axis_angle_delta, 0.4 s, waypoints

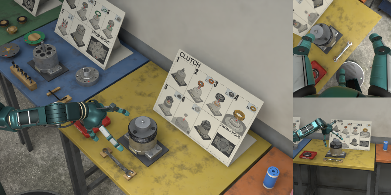R 454 -47 1035, 56 -7 -83, -61 -71 -35, 148, tips 0 -84 152, 73 42 153, -73 42 153. Camera 443 -976 2177, 10 69 -72, 99 -14 0

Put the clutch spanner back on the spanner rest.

done
